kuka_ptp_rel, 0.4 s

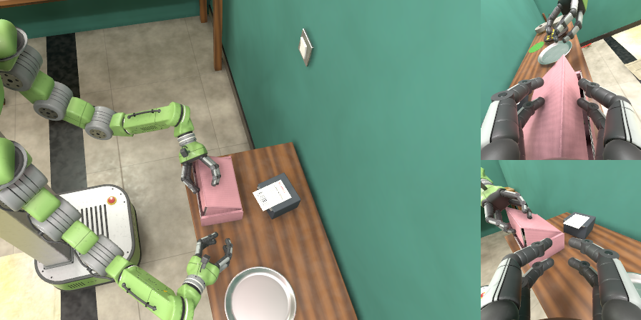R joints 49 24 24 65 123 -133 68, 577 -404 929, 61 72 -34, 76 -65 0, 24, tips 18 -20 147, 18 20 146, -18 19 146, -18 -20 146. L joints -21 18 24 77 79 -92 41, 574 -197 912, 18 -89 -43, -91 1 -41, 53, tips 18 34 147, 18 -35 146, -18 -35 147, -18 36 147. Torso joints 584. Base. Camera 495 -744 2104, 16 45 -88, 97 -24 5

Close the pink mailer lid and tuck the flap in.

R: PTP_REL {A1 0.03, A2 -0.08, A3 0.07, A4 0.09, A5 0.08, A6 -0.06, A7 0.09}
R: GRIP(24.4)
L: PTP_REL {A1 1.01, A2 4.85, A3 1.79, A4 -8.04, A5 6.83, A6 -8.84, A7 15.51}
L: SET_middle({middle_x 0.0, middle_y 1.0, middle_z -1.0})
L: SET_ring({ring_x 0.0, ring_y -1.6, ring_z -0.7})
